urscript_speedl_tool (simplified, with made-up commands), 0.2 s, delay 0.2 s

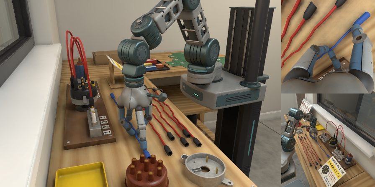R -24 399 700, 0 100 0, -96 0 -27, 3, tips 0 -10 159, 97 0 156, 0 13 159, -97 0 156. Base. Camera 1283, -1 36 93, 100 2 0

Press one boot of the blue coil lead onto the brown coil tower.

speedl(in_tool([0.002, 0.000, 0.001, 0.01, 0.01, 0.00]), a=5)
rq_move(216)
set_thumb([0.000, -0.074, 0.009])
set_index([0.060, 0.000, -0.043])
set_middle([0.000, 0.081, 0.017])
set_ring([-0.056, 0.000, -0.039])
set_base([0.000, 0.000, 0.00])
